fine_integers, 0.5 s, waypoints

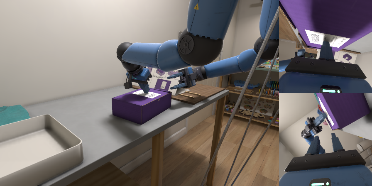R 398 -96 130, 27 95 -13, -34 -3 -94, 40. L 479 -2 99, 6 -61 -79, 100 9 1, 0. Base. Camera -21 600 311, 64 -71 -28, -74 -67 0
39800,-9596,13047,-16278,5062,351,4021,47874,-214,9947,17462,19058,-5964,0,0,0,0

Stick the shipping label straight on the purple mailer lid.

39905,-9597,12984,-16279,5072,362,4021,46686,-367,10752,17462,19055,-6003,0,0,-3,0
